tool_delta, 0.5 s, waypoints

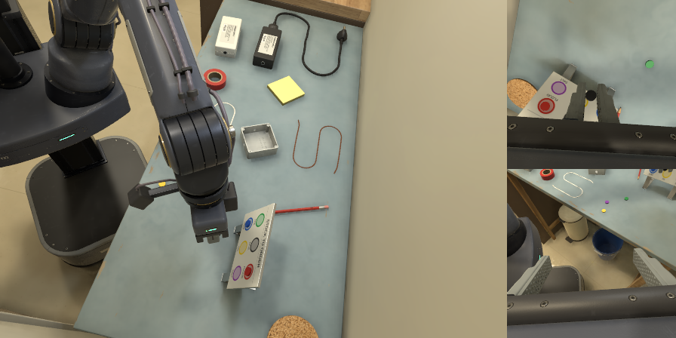R -391 454 227, 67 64 38, 49 1 -87, 110. L -12 541 180, 10 98 -17, -20 18 96, 14. Camera 656, 10 86 49, 99 -11 0

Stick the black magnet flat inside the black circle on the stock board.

R500500500 L450477509489475552497
